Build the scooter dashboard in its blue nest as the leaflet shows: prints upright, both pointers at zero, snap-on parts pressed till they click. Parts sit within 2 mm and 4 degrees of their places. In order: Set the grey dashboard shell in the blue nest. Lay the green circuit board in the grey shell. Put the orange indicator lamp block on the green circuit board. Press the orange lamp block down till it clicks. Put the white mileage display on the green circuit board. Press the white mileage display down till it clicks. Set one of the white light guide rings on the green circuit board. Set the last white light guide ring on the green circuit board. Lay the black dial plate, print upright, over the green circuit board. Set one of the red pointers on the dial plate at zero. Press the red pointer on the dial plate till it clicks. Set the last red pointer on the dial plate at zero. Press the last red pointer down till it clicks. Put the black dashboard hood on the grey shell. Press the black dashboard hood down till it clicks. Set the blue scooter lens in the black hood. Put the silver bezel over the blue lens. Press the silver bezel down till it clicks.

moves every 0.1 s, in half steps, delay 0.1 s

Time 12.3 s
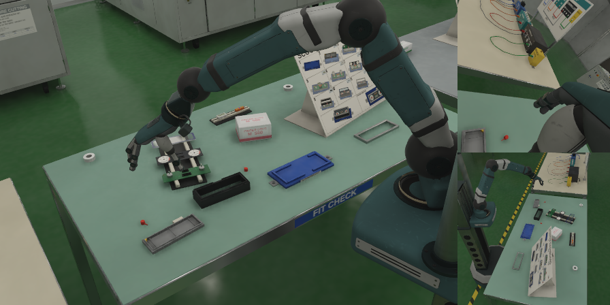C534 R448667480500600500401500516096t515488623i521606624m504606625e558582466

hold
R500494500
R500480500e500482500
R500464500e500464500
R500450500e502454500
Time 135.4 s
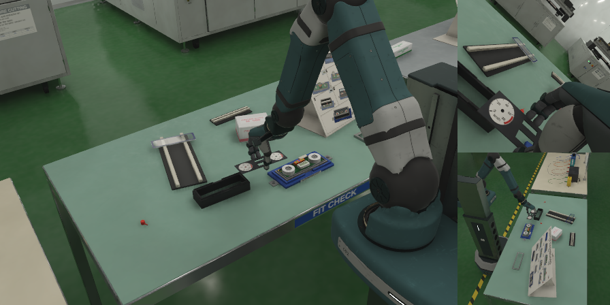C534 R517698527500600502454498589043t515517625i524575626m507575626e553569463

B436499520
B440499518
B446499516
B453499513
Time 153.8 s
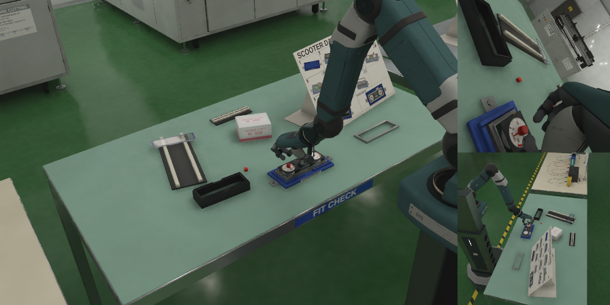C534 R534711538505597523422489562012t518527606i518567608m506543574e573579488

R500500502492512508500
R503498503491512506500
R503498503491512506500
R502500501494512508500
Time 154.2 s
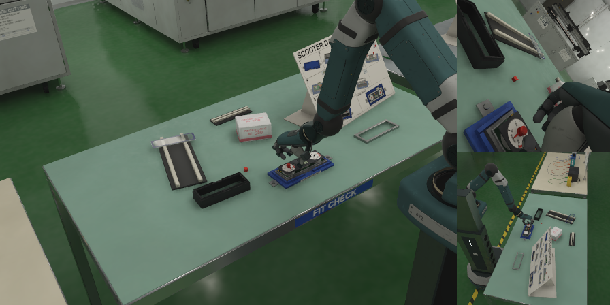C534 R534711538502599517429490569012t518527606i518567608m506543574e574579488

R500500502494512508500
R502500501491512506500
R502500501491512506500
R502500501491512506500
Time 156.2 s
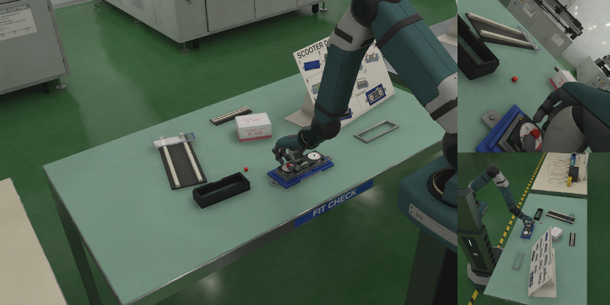C534 R532715536495600507440491580012t518527606i518567608m506543574e572581489

R508478500
R517478492495502495500
R521486483490500492500
R519496483490500492500
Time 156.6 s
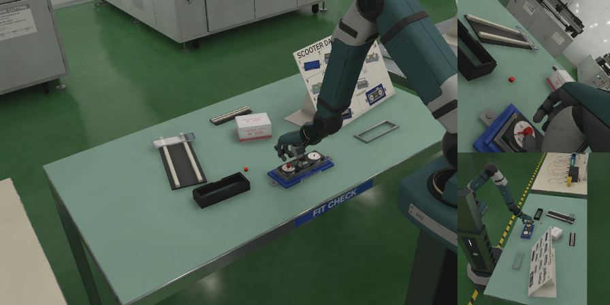C534 R535711534497600503440496580012t518527606i518567608m506543574e575577487

R514502489493500496500
R507504494495500497500
R501500498
hold
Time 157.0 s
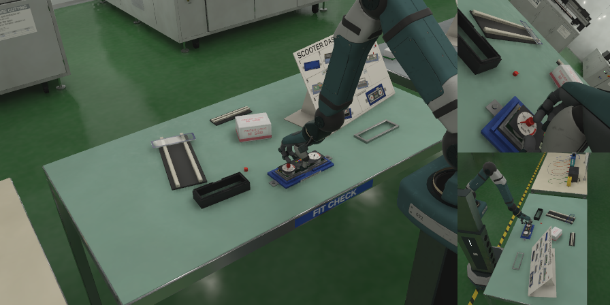C534 R536711532500600500440500580012t518527606i518567608m506543574e575576486

hold
R500504500
R500508500
R501510498
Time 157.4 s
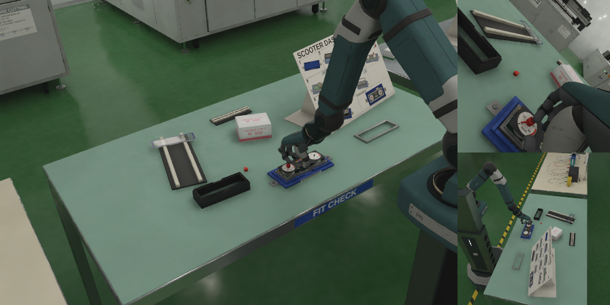C534 R536712532500600500440500580012t518527606i518567608m506543574e575577486

R501512498
R501512498
R501514498
R501518498i499501502
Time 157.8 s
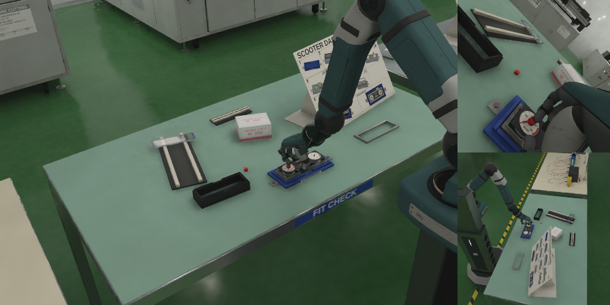C534 R536713532500600501440499580012t518527606i518566606m506543574e575578487

R503520497
Ri499502504
Ri499503505
hold
Ri498504506
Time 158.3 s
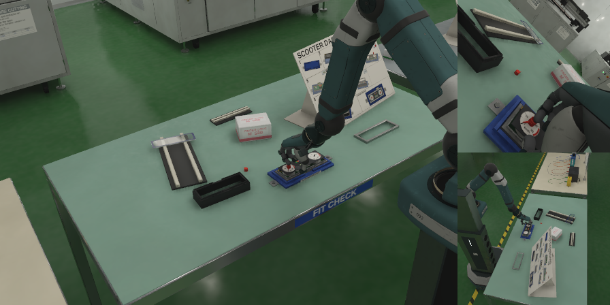C534 R536714532499600501440498580011t518527606i518565605m506543574e574578488

hold
R503506497i498505506
R504492499i498505506
R502472500i498505506
R500454502
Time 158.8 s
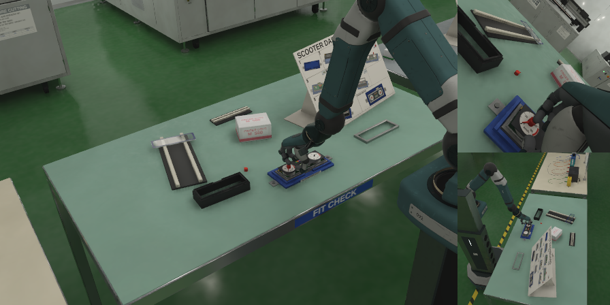C534 R536712532500600500440500580013t518527606i517568610m506543575e576576486

R500446502i500499499
R500450502i501497496
R500460500
R500470500
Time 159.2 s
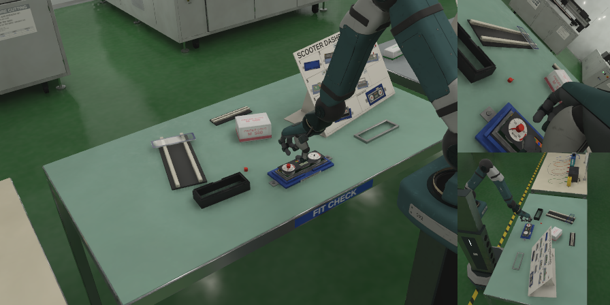C534 R536702532500600500440500580013t518527606i517568609m506543575e580569480

R502482500
hold
R500500500
hold
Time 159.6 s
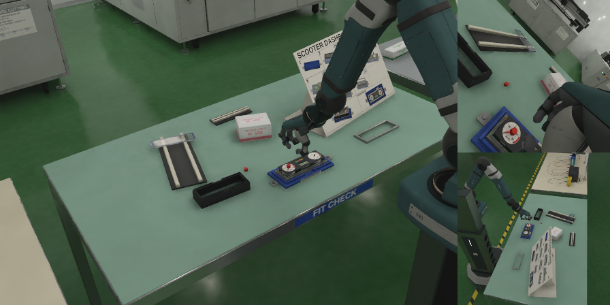C534 R537698532500600500440500580013t518527606i517567608m506543575e581568478

hold
hold
R489502505504494499500i500498499m500500499
R476504512505488497500t500501500i501497499m500500497
R461508519509482494500t499500500i500498499m500500499
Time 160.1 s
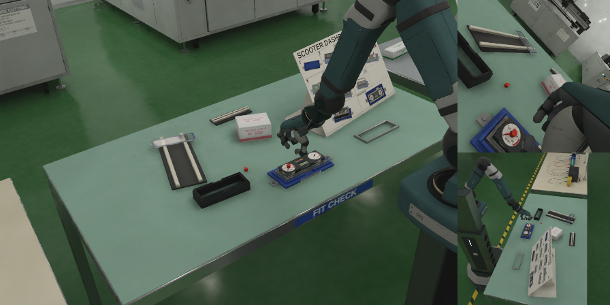C534 R535699533501600502438499579012t518527606i517566608m506543574e581568478

R452510524513478493500t500501500i500498500m500500498
R444512525515474492500i500501500m500500502
R441510528517472492500
R437512529518470490500
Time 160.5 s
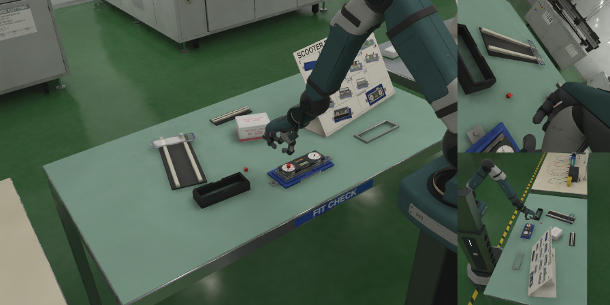C534 R524701539506599512424496565010t518529606i518565607m506543574e574574482

R437512529518470490500
R439514527519472492500
R440514526517474492500
R444518523517476492500
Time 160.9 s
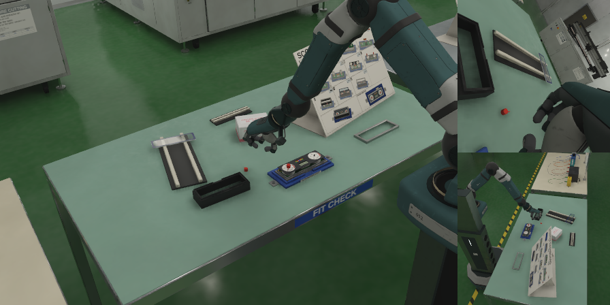C534 R511704546509596526412496547011t518529606i518566607m506543574e567581485

R450522522515480494500
R463530517511484495500
R476536510508490498500
R487536505504494499500
